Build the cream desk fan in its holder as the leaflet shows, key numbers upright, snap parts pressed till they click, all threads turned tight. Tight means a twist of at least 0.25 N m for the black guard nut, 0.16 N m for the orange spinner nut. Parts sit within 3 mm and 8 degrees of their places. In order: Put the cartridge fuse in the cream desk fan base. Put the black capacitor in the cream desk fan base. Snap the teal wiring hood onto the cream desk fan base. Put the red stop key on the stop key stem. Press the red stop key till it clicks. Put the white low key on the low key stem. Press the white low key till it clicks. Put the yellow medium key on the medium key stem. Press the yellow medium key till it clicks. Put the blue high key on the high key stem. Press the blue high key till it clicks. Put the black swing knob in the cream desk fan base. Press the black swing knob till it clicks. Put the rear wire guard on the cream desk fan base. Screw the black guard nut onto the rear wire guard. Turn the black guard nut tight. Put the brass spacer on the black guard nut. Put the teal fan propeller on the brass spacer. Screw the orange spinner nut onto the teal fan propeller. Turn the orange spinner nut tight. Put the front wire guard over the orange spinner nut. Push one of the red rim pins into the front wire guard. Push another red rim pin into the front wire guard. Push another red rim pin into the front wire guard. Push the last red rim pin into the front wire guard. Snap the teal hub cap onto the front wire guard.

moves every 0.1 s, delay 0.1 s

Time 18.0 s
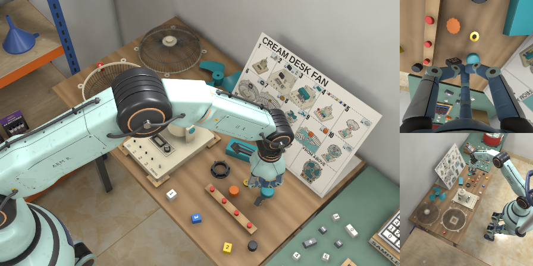C555 R537772402501600500583499556000t500490642i506501642m494501642e467660383

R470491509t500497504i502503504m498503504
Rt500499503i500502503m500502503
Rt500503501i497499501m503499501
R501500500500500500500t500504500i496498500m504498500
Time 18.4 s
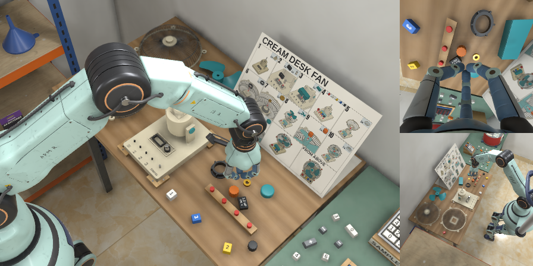C555 R524768405501600500582499557004t500488646i507504647m492504647e460650384

Rt500498500i503502500m498502500
R499500500t500485500i515509499m485509499
Rt500473500i525515499m475515499
Rt500472500i527516500m473516500
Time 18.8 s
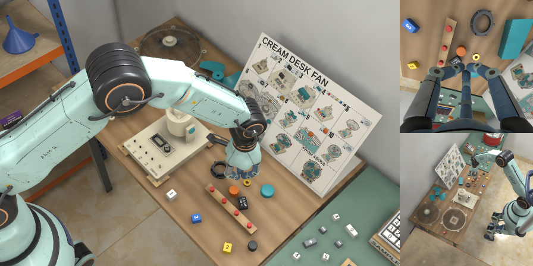C555 R524768405501600500582499557019t500480647i514508647m486508646e460650385

hold
hold
hold
hold
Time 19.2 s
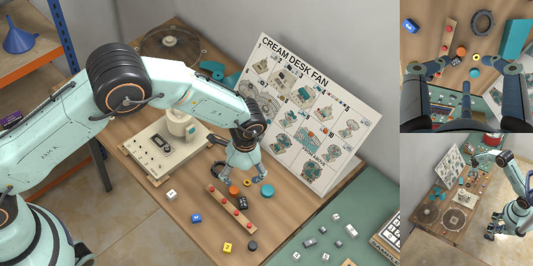C555 R524768405501600500582499557068t500457647i536521647m464521647e460650385

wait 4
B502499500
B508493500
B516487500
B520485500
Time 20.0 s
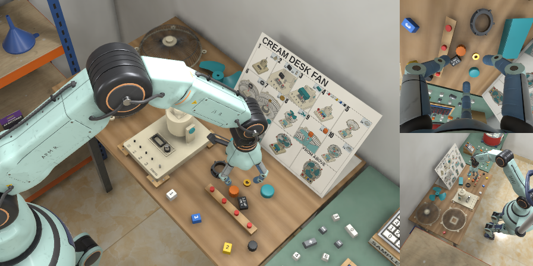C555 R525768405501600500582499557070t500457647i537522647m463522647e461650385

B515488500
hold
hold
hold
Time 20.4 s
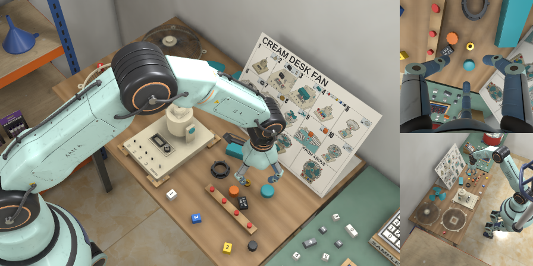C555 R534769406500600500582500557070t500457647i537522647m463522647e469650385

hold
hold
hold
hold
